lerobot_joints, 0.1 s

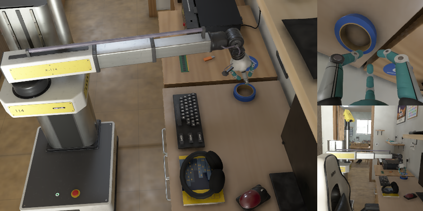R joints -95 210 208 -1 -72 -87, -27 933 53, -1 32 -95, -100 -3 0, 40, tips 0 -28 146, 24 14 147, -24 14 147. Torso joints 556. Camera 1129 535 1204, -66 -1 -75, 5 100 -5
{"j1.pos": -94.9, "j2.pos": 210.1, "j3.pos": 208.3, "j4.pos": -0.8, "j5.pos": -71.6, "j6.pos": -86.8, "grip.pos": 28, "thumb_x.pos": 0.0, "thumb_y.pos": -27.8, "thumb_z.pos": 146.4, "index_x.pos": 24.1, "index_y.pos": 13.8, "index_z.pos": 146.7, "middle_x.pos": -24.2, "middle_y.pos": 13.8, "middle_z.pos": 146.7, "t1.pos": 556.1}

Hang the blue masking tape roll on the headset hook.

{"j1.pos": -94.9, "j2.pos": 206.1, "j3.pos": 204.2, "j4.pos": -0.8, "j5.pos": -71.8, "j6.pos": -86.9, "grip.pos": 28, "thumb_x.pos": 0.0, "thumb_y.pos": -27.9, "thumb_z.pos": 146.4, "index_x.pos": 24.4, "index_y.pos": 13.9, "index_z.pos": 146.8, "middle_x.pos": -24.5, "middle_y.pos": 13.9, "middle_z.pos": 146.8, "t1.pos": 556.1}
